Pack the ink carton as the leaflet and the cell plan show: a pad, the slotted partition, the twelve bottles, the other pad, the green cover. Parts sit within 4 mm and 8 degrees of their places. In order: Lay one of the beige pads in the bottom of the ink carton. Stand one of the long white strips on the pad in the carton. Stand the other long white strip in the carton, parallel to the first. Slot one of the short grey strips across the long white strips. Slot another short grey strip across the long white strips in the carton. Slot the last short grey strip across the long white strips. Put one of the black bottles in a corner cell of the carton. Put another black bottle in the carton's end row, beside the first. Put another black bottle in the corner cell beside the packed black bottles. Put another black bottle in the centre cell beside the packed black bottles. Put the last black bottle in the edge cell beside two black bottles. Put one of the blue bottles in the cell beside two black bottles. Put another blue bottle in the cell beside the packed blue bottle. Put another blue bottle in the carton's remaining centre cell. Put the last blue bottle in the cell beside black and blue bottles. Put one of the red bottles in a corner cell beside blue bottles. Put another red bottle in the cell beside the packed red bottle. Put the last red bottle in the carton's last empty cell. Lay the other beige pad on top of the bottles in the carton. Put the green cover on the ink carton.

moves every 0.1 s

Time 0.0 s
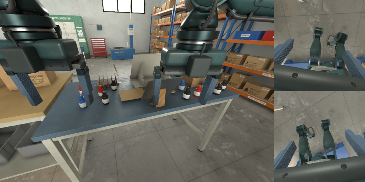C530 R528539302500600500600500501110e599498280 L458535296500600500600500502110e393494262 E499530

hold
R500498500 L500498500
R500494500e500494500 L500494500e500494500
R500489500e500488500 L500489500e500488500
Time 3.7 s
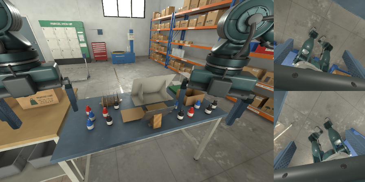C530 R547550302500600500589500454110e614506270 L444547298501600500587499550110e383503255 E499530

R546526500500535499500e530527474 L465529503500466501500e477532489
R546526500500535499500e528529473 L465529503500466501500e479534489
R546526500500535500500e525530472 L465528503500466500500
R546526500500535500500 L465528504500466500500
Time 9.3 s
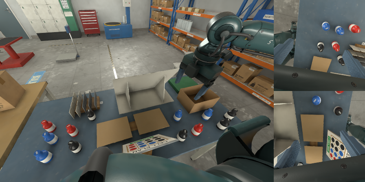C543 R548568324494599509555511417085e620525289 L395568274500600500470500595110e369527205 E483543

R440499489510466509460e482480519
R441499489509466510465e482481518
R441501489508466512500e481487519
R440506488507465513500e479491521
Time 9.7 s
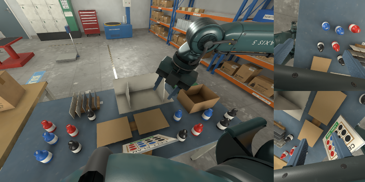C543 R522568319474595514585530456049e612517297 L395568274500600500470500595110e369527205 E483543

R443519488505466513500e477499524
R447533487503469513500e476507527
R454544488501474511500
R460551489501478510500
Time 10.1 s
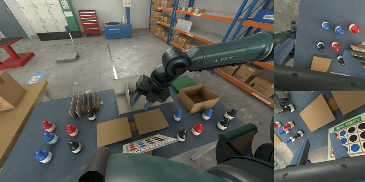C543 R501584314455589502589545495045e600519309 L395568274500600500470500595110e369528205 E483543

R466555491500481509500
R470557491500483508500e470529524
R474557492500485507500e469529521
R476554493499486506500
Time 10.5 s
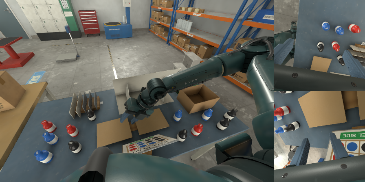C543 R489605311448585491583553514045e588531320 L395568274500600500470500595110e369528205 E483543

R482543495499489504500
R488530497500493503500
R494515499500497502500
R499506500500499501500
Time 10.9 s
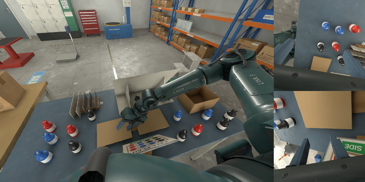C543 R483619309445582484579557523045e580540323 L395569274500600500470500595110e369528205 E483543

hold
hold
R504509503
R509520506
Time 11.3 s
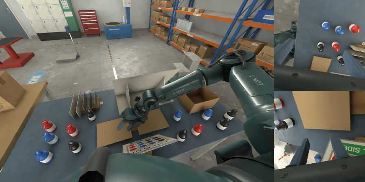C543 R484620310445582484578558524045e581541323 L395569274500600500470500595110e369528205 E483543

R513529508
R515532509
R515530509
R512527508
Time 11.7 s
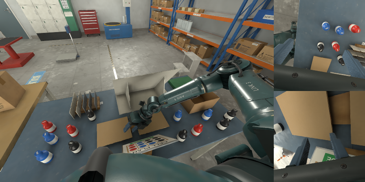C543 R489633314445582483578558523045e583548321 L395569274500600500470500595110e369528205 E483543

R505522504
R499517500
R495512499e489504504
R493507498e489500505
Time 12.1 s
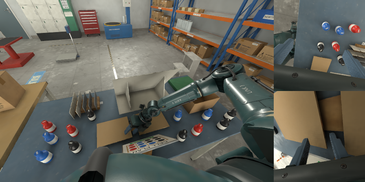C543 R490640314445582483578558523045e581552322 L395568274500600500470500595110e369527205 E483543

R492502498e489500504
R491500497e492503502
R493497498e494499502
R496492499e498497501
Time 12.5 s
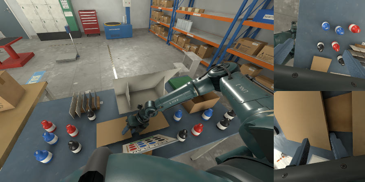C543 R487640314445582483578557523045e578552323 L395568274500600500470500595110e369527205 E483543

R497486500
R497483499
R495479499
R493477498
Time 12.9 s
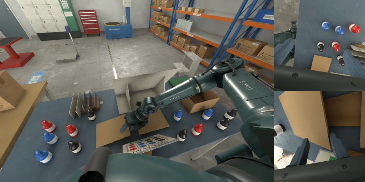C543 R485632313445582484578558523045e579548323 L395568274500600500470500595110e369528205 E483543

R490474497
R488473497500500499500
R486472497e489483504
R484472495500500498500
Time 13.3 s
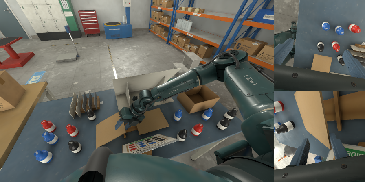C543 R479620312446583484579557523045e577542324 L395568274500600500470500595110e369528205 E483543

R481473494501500497500
R479474494501500496500
R478477494502500495500
R477481494502500494497
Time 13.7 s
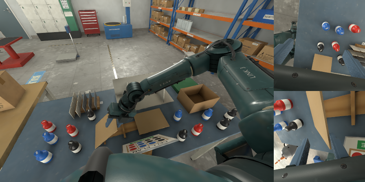C543 R472610309451586486582551524045e567534327 L395568274500600500470500595110e369527205 E483543

R479486494502500494500
R482490495501500495495
R488496497501500497495e481492500
R494502499501500498495
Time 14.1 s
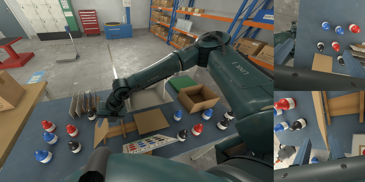C543 R464606307457590488586544525035e556529327 L395568274500600500470500595110e369527205 E483543

R498505499500500499495
R498505499500500500495
R499504499500500500495
R499501500500500500495
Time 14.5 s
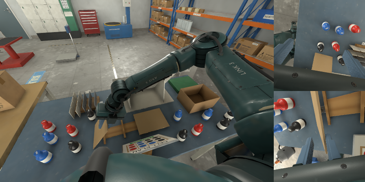C543 R463608307458590488586544525025e554530327 L395568274500600500470500595110e369527205 E483543

R500500500
R500500500500500500495
hold
R500500500500500500495
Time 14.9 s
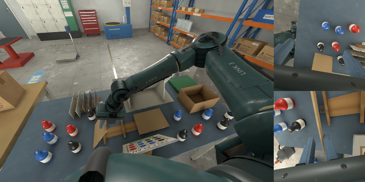C543 R463608307458590488586544525016e554530327 L395568274500600500470500595110e369527205 E483543

hold
R500500500500500500495
hold
R500500501500500500497
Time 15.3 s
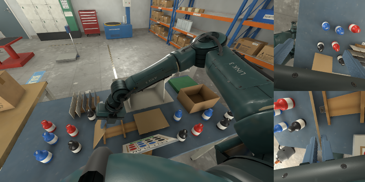C543 R463608307458590488586544525010e554530327 L395568274500600500470500595110e369527205 E483543

hold
R500500500500500500497
hold
hold
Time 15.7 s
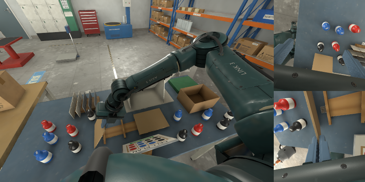C543 R463607307457590487586545525003e555530327 L395568274500600500470500595110e369527205 E483543

hold
R502490500
R505478501501500498504
R509472503502505498500
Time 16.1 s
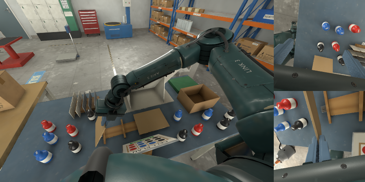C543 R465601307458590489587543525003e556527327 L395568274500600500470500595110e369527205 E483543

R517473505502511498500
R529470508503519496500e524467490
R539466511504525494500e529461485
R547463513504528492500e534463481
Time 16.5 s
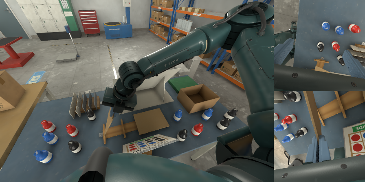C543 R478588311463593506593537499003e566514323 L395568274500600500470500595110e369527205 E483543

R551463515504530491500e536467478
R553466517503532492500e537473476
R553470518502534495500e539481475
R551475518501535501500e545492474
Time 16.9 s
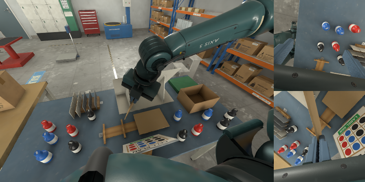C543 R501574318478595523585531457003e583503313 L395568274500600500470500595110e369528205 E483543

R549480519501535506500e549503473
R549487523503535508500e549512473
R550493526505536508500e544518474
R553497531506535507500e541524475
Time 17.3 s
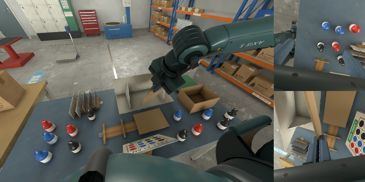C543 R522568328482590539549542424003e603507301 L395568274500600500470500595110e369528205 E483543

R554500536506533506500e535533479
R552502536504533503500e525530486
R549504535503534501500
R548505537502536500500
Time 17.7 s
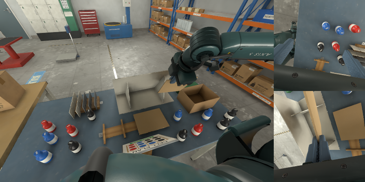C543 R540569341497588548511548413003e615519294 L395568274500600500470500595110e369528205 E483543

R550506539501537500500
R553507540500536500500
R553508541501534499500
R553509542501534499500
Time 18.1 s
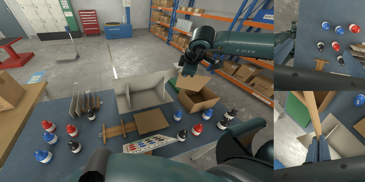C543 R565572359523587543461549422003e615522295 L395568274500600500470500595110e369528205 E483543

R552509542501534499500e492506513
R552509542501533499500
R552509541501533499500
R549508539501532499500
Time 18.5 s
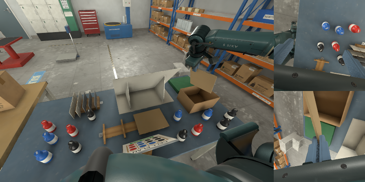C543 R584575375539587529431549446003e610523301 L395568274500600500470500595110e369528205 E483543

R545507536501530499500
R536506529502523499500
R524504519501516499500
R513502510501508499500
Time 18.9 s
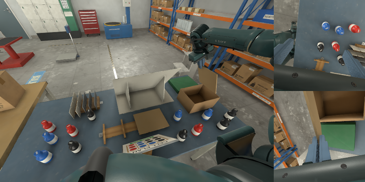C543 R599577387547587515417550474003e601524310 L395568274500600500470500595110e369528205 E483543

hold
hold
hold
R505502491505508502500
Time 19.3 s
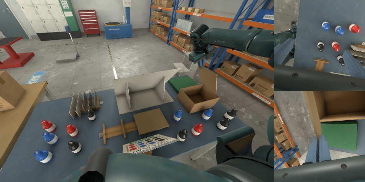C543 R600577387548586515417550477003e601524310 L395568274500600500470500595110e369528205 E483543

R509504484510515503500
R509510487510514503500
R505518495506510502500
R502526500
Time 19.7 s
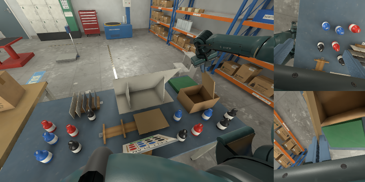C543 R603583383548586516413549499003e607526306 L395568274500600500470500595110e369528205 E483543

R502528501
R503529501e498505502
R504529501
R504527501499497500500
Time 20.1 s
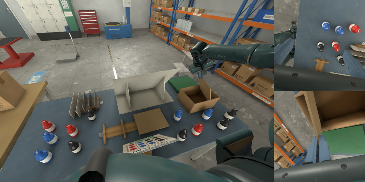C543 R604595384548586516413549499003e605529308 L395568274500600500470500595110e369528205 E483543

R504527501496493499500
R503524501494489498500
R502519501493487498500e500512501
R502513501494489499500
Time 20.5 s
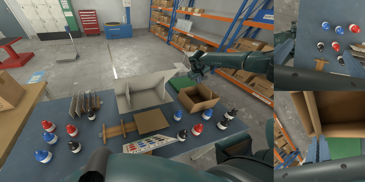C543 R606605384548587516415550481003e605533309 L395568274500600500470500595110e369527205 E483543

R502509501496493499500
R501504501
R502502500
R502501500500499500500
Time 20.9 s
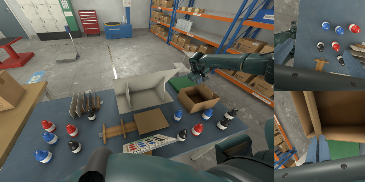C543 R606607384547587516417550476003e605535309 L395568274500600500470500595110e369527205 E483543

hold
R500500500500500500500
hold
R500500500500500500512
R503500501499501501500
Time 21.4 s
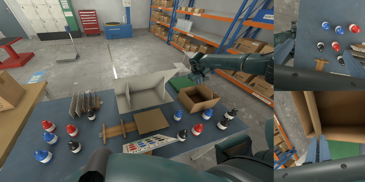C543 R606607384547587516417550476003e605535309 L395568274500600500470500595110e369527205 E483543

R505499502497501502520
R503500501497501503500
R501502500498501506516
R498505499497500509500
